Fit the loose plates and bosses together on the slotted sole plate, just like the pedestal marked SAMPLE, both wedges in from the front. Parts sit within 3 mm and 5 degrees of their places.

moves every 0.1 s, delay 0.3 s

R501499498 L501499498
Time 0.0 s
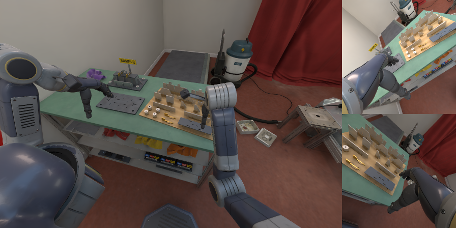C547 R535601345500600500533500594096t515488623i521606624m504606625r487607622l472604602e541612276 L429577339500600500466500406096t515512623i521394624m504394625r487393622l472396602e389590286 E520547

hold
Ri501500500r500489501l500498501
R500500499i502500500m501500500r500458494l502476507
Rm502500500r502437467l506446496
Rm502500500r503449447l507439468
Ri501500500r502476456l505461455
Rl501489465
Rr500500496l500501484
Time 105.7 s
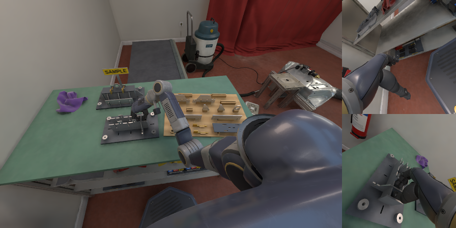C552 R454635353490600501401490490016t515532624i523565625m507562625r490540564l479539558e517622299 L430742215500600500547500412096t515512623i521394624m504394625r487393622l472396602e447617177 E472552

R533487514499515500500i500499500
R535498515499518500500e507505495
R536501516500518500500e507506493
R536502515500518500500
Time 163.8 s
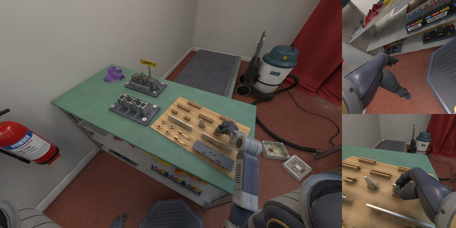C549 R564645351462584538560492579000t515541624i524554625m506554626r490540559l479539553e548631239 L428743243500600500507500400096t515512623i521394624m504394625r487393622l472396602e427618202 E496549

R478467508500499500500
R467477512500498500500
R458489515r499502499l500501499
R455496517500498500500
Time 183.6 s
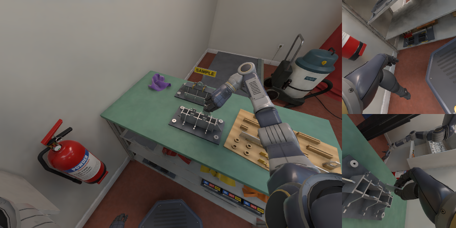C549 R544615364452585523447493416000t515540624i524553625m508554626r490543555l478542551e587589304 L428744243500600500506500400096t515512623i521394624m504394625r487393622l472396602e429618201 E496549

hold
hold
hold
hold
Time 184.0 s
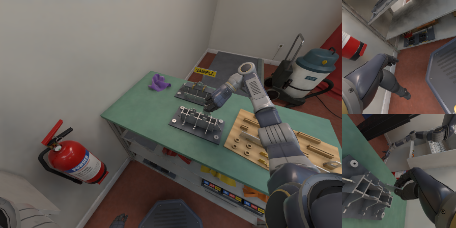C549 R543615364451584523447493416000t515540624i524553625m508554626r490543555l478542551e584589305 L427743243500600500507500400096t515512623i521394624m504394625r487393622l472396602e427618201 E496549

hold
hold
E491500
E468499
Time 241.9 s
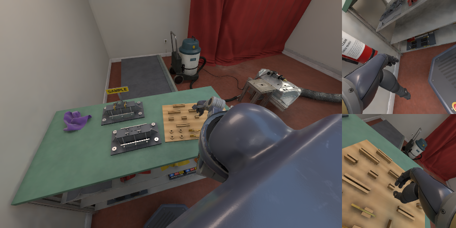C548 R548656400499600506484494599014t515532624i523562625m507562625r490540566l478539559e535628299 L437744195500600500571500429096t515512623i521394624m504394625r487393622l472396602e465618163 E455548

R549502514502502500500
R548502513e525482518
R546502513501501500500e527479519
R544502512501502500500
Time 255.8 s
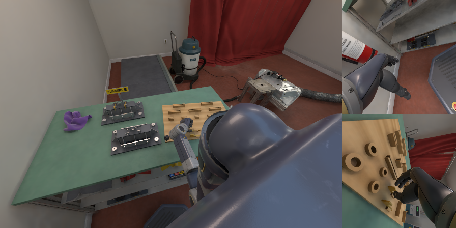C548 R529673377562577515483494598015t515532624i523562625m506562625r490540566l479539559e526631269 L438744195500600500571500429096t515512623i521394624m504394625r487393622l472396602e465618164 E455548

hold
Rt500501500i500499500m500498500
Rt500504500i500496500m500495500
Rm500495500
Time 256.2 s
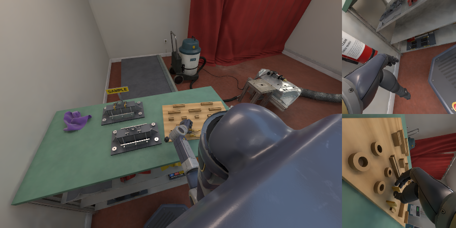C548 R529675377562577516483494598015t515532624i523562625m506562625r490540566l479539559e526631269 L438744195500600500571500429096t515512623i521394624m504394625r487393622l472396602e465618164 E455548

Rt500504500i500495500m500495500
Rt500504500i500495500m500495500
Rt500504500i500495500m500495500
Rt500504500i500495500m500495500
Rt500502499i500499499m500498499
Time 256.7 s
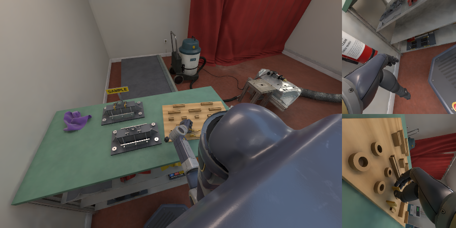C548 R529675377562577516483494598005t515536624i523557625m506556626r490540566l479539559e526631269 L438744195500600500571500429096t515512623i521394624m504394625r487393622l472396602e465618164 E455548

R501500500500501500500t501510496i499496498m500496497r500500499l500500499
Rt502517493i498493497m499493495r500500497l500500497
R500500500t502519492i498492496m499491495
Rt502518493i498491496r500500497
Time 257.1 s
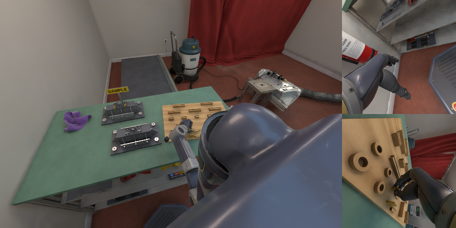C548 R529675377562577515483494598001t515537625i524554625m506553626r490540566l479539559e526631269 L438744195500600500571500429096t515512623i521394624m504394625r487393622l472396602e465618164 E455548

Rr500500497l501501498
Rl501501498
Rr500500497l501501498
Rl500500498
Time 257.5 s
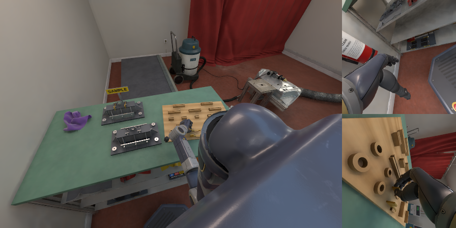C548 R529675377563577515484494599000t515539624i523553625m506553625r490540561l479540556e526631270 L438744195500600500571500429096t515512623i521394624m504394625r487393622l472396602e465618164 E455548

Rr500501497l500500498
R499491499
R496479498500499500500r500501498l500501498
R487472493500495500500
R477471488500491500500
R468477485500487500500m499490495r499501499l500501499
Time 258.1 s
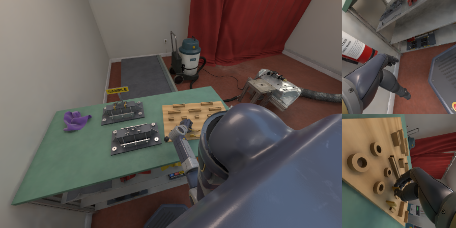C548 R528673377563577515484494598000t515539624i523553625m506553625r490541558l479540553e526631269 L438744195500600500571500429096t515512623i521394624m504394625r487393622l472396602e465618164 E455548

R463485483500485500500e500497483
R460490482500484500500e500497483
R460491482500484500500
R459491482500483500500
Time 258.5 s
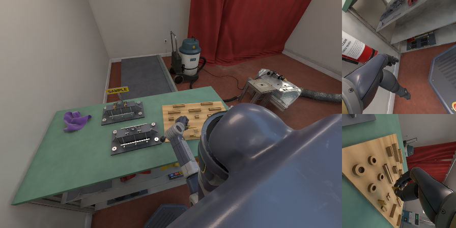C548 R516662372559577525468494595000t515539624i523553625m506553625r490542556l478542551e527630263 L438744195500600500571500429096t515512623i521394624m504394625r487393622l472396602e465618164 E455548

R460492482500483500500
R461492482500483500500
R460492481500483500500
R460491482500483500500
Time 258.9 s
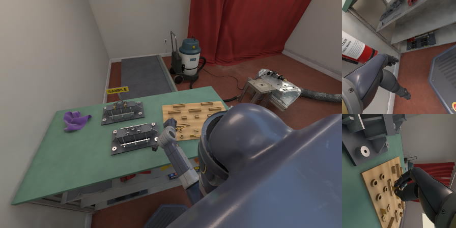C548 R498657364551576540445494583000t515539624i523553625m506553625r490542556l478542551e529629258 L438744195500600500571500429096t515512623i521394624m504394625r487393622l472396602e465618164 E455548

R460491483500483500500
R461491483500484500500
R461492482500484501500
R460492482499483501500
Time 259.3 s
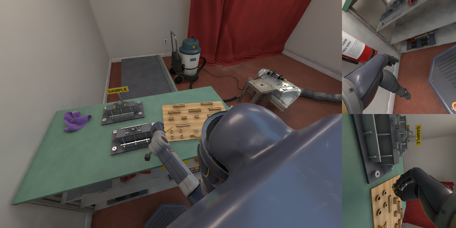C548 R481654357541576550427494568000t515539624i523553625m506553625r490542556l478542551e531629257 L438744195500600500571500429096t515512623i521394624m504394625r487393622l472396602e465618164 E455548

R460491483500483500500
R461491483500483500500
R461491483500483500500
R461492483500483501500
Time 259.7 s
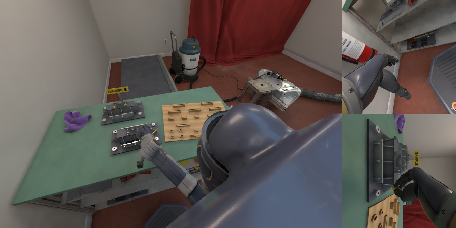C548 R460650349525576560411494545000t515539624i523553625m506553625r490542556l478542551e532630265 L438744195500600500571500429096t515512623i521394624m504394625r487393622l472396602e465618164 E455548

R461492483499483501500
R463499484499484500500
R467509486500487500500
R477517490500491501500
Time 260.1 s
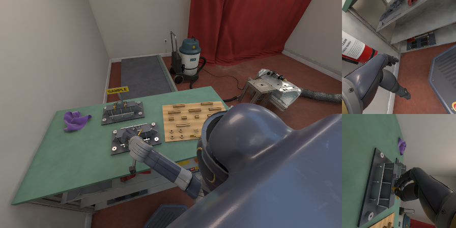C548 R444646342510576564403494523000t515539624i523553625m506553625r490542556l478542551e531631273 L438744195500600500571500429096t515512623i521394624m504394625r487393622l472396602e465618164 E455548

R489522494
R497517497
hold
R501501500
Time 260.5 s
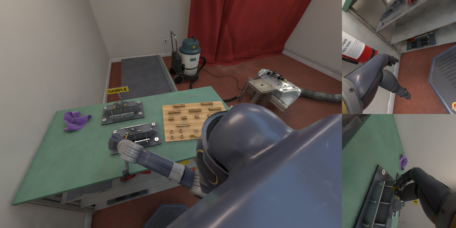C548 R429651336497576565400494503000t515539624i523553625m506553625r490542556l478542551e528632281 L438744195500600500571500429096t515512623i521394624m504394625r487393622l472396602e465618164 E455548

hold
hold
R501499500
R502499500
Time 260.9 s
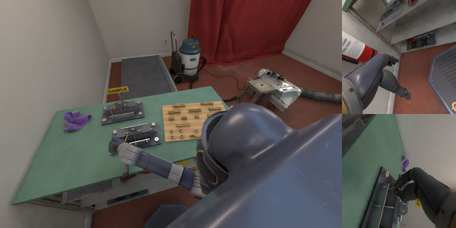C548 R428655335497576564400494503000t515539624i523553625m506553625r490542556l478542551e528632281 L438744195500600500571500429096t515512623i521394624m504394625r487393622l472396602e465618164 E455548

R502499501
R502499501
hold
R501499500
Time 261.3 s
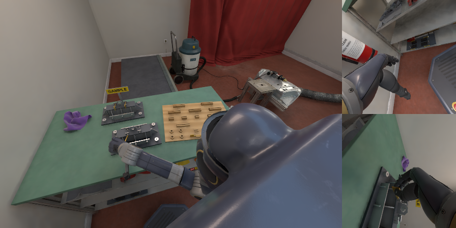C548 R428654336497576564400493503000t515539624i523553625m506553625r490542556l478542551e528632281 L438744195500600500571500429096t515512623i521394624m504394625r487393622l472396602e465618164 E455548

hold
R500500500
R498501501501500498500
R497502502501501497500
R497502502501501497500
R497501502
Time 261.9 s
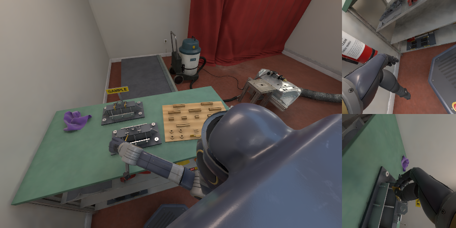C548 R428654336497576565400494503000t515539624i523553625m506553625r490542556l478542551e527632282 L438744195500600500571500429096t515512623i521394624m504394625r487393622l472396602e465618164 E455548

R499500503
R499500502
hold
R501500499500497500500
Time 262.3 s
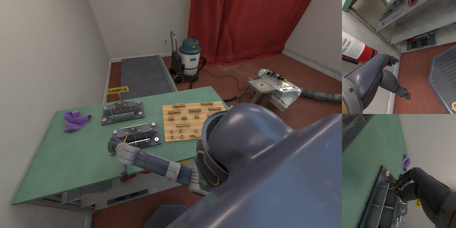C548 R427655337500575566400497504000t515539624i523553625m506553625r490542556l478542551e526631285 L438744195500600500571500429096t515512623i521394624m504394625r487393622l472396602e465618164 E455548

R503500499500494500500
R506499500500493500500
R507499501500492500500
R507499501500491500500
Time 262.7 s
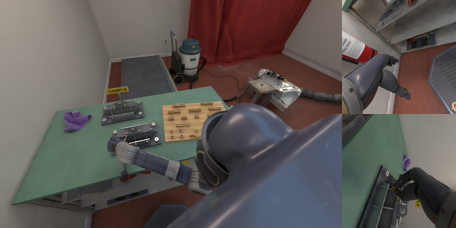C548 R426655337499576566400498502000t515539624i523553625m506552625r490542556l478542551e526631285 L438744195500600500571500429096t515512623i521394624m504394625r487393622l472396602e465618164 E455548

R507500501500492500500
R507500501500492500500
R507499502500492500500
R507500502500493500500
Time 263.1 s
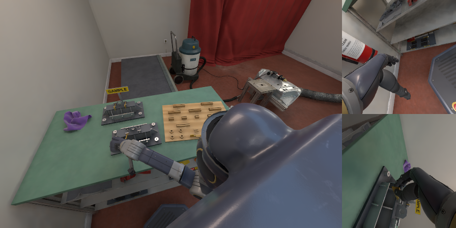C548 R429655338491576565401498488000t515539624i523554625m506552625r490542556l478542551e528632279 L438744195500600500571500429096t515512623i521394624m504394625r487393622l472396602e465618164 E455548

R506500502500493500500
R505499502500495501500
hold
hold
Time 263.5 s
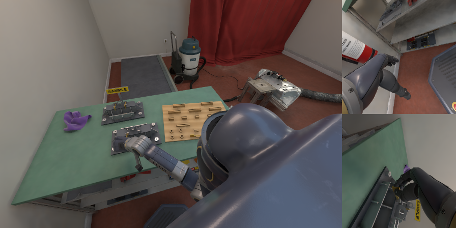C548 R431655338483576563403498477000t515539624i523554625m506553625r490542556l478542551e529632276 L438744195500600500571500429096t515512623i521394624m504394625r487393622l472396602e465618164 E455548

hold
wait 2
R500500499
hold
hold
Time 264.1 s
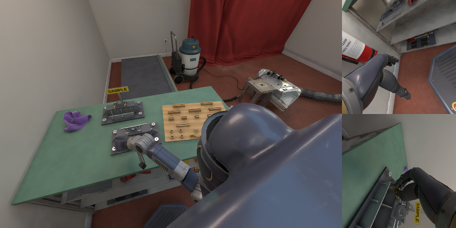C548 R432655339481575563404497474000t515539624i523553625m506553625r490542556l478542551e529632275 L438744195500600500571500429096t515512623i521394624m504394625r487393622l472396602e465618164 E455548

R501500500t501518493i498492497r500501500
R503500501500497500500
R505500503500494500500
R505500504500493501500
R502500505
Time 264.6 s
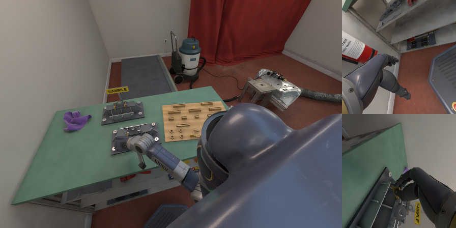C548 R432655339481575563404497474000t515539624i523554625m506553625r490542556l478542551e529632275 L438744195500600500571500429096t515512623i521394624m504394625r487393622l472396602e465618164 E455548

R500499506
R499499505
R499500505
R499500505
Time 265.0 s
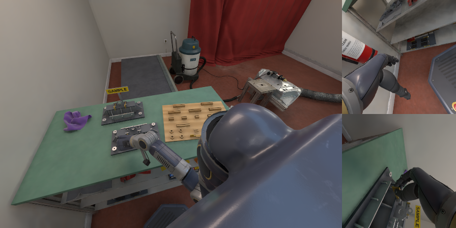C548 R433656340475575561406496466000t515539624i523554625m506553625r490543556l478542551e529632275 L438744195500600500571500429096t515512623i521394624m504394625r487393622l472396602e465618164 E455548

R499499505
R500499505500501500500
R500500505
R499500505
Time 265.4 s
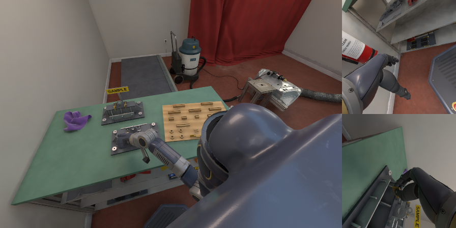C548 R432656343475575561406496466000t515540624i523554625m506553625r490543556l478542551e528632278 L438744195500600500571500429096t515512623i521394624m504394625r487393622l472396602e465618164 E455548

R499499505
R499499505
R499500505500501500500
R501500504500499500500e502499507
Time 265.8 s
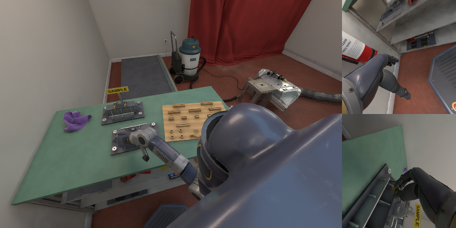C548 R431656346476575561406497467000t515540624i523554625m506553625r490543556l478542551e528632281 L438744195500600500571500429096t515512623i521394624m504394625r487393622l472396602e465618164 E455548

R503500502500495500500
R504499502500493500500
R503499502500493500500
R502500502500496500500
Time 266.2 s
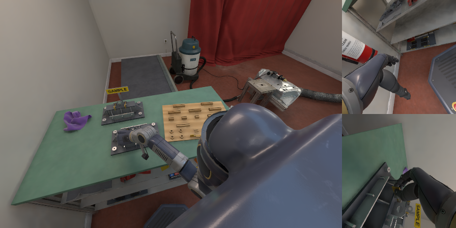C548 R431656347476576561406497467000t515540624i523554625m506553625r490543556l478542551e528632283 L438744195500600500571500429096t515512623i521394624m504394625r487393622l472396602e465618164 E455548

R499500501500502500500
R498499502500505500500
R498499503
R499499505500501501500
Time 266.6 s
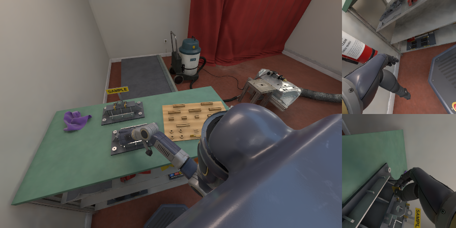C548 R432656348470576558409497458000t515540623i523554625m506553625r490543556l478542551e528631285 L438744195500600500571500429096t515512623i521394624m504394625r487393622l472396602e465618164 E455548

R499500505500501501500t500517494
R499500505500501500500
R499499505
R499499505
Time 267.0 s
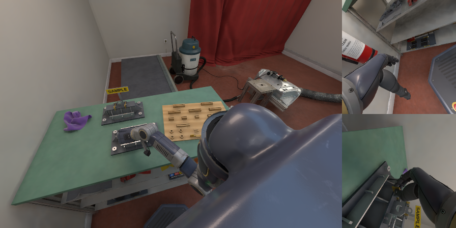C548 R431656350473576560407496463000t515540624i523554625m506553625r490543556l478542551e528631287 L438744195500600500571500429096t515512623i521394624m504394625r487393622l472396602e465618164 E455548

hold
R500500501
hold
R501499499
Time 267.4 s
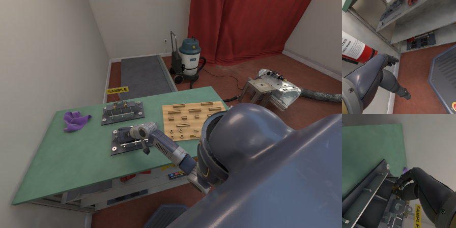C548 R430656353474576560407496464000t515540624i523554625m506553625r490543556l478542551e527631289 L438744195500600500571500429096t515512623i521394624m504394625r487393622l472396602e465618164 E455548

Rt501516493
Rt500508498i499496499m500495498
Rt500499500i500501500m500501500
Rt500498500i500502500m500502500
Rt500497500i500503500m500503500
Rt500497500i500504500m500503500
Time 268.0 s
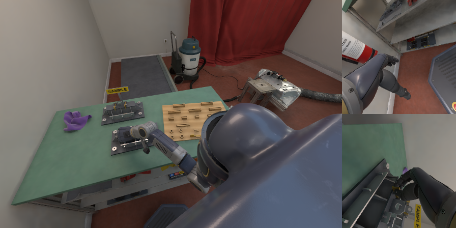C548 R430656353474576560407496463000t515539624i523554625m506553626r490543556l478542551e527631289 L438744195500600500571500429096t515512623i521394624m504394625r487393622l472396602e465618164 E455548

Rt500495500i500505500m500507500r500499502l500499502
Rr501497504l500499503
Rr500498506l501498506
Rr500499504l500499504
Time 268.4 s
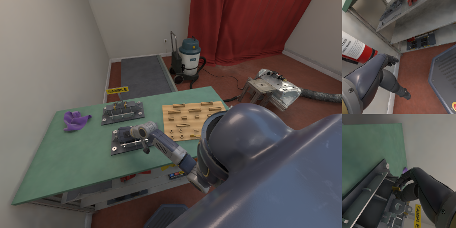C548 R430656353474576560407496463009t514535624i523559625m506558626r490542556l478542551e527631289 L438744195500600500571500429096t515512623i521394624m504394625r487393622l472396602e465618164 E455548

Rl500500502
R502489500r500500502l500500502
R504471501r500500502
R512467502500504500500r500500502
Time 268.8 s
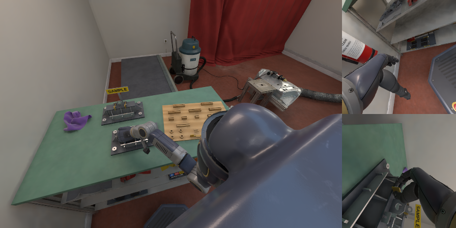C548 R430656353474576560407496463014t515532624i523561625m506562626r490540562l478540556e527631289 L438744195500600500571500429096t515512623i521394624m504394625r487393622l472396602e465618164 E455548

R523476502500509500500i501501500r500500502l501500501
R530489503500514500500r500500502
R532499503500516500500
R532505503500517500500l500499501
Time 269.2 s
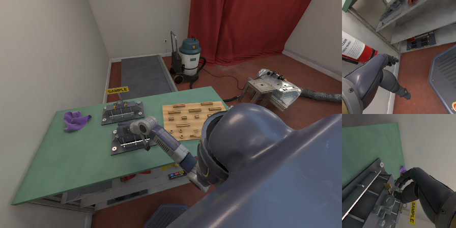C548 R436644353477576561405496470014t515532624i523561625m506562626r490540564l478540558e527631288 L438744195500600500571500429096t515512623i521394624m504394625r487393622l472396602e465618164 E455548

R532507503500518500500
R531507504500517500500
R531507504500517500500
R531507504500518500500
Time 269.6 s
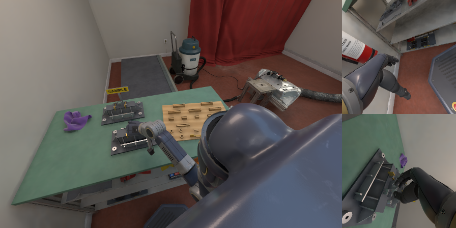C548 R450646355494576565400496495015t515532624i524562625m506562626r490540566l479539559e528631273 L438744195500600500571500429096t515512623i521394624m504394625r487393622l472396602e465618164 E455548

R532508504500518500500
R532508504500517500500
R532507504500517500500
R531507505500517500500e492494480
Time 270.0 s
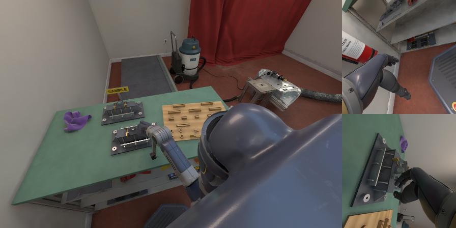C548 R465649357511576564403495522015t515532624i524562625m506562626r490540566l478539559e528630261 L438744195500600500571500429096t515512623i521394624m504394625r487393622l472396602e465618164 E455548

R531507505500517500500e490494481
R532508504500517500500e490495484
R531507505501517500500
R531507505501517500500
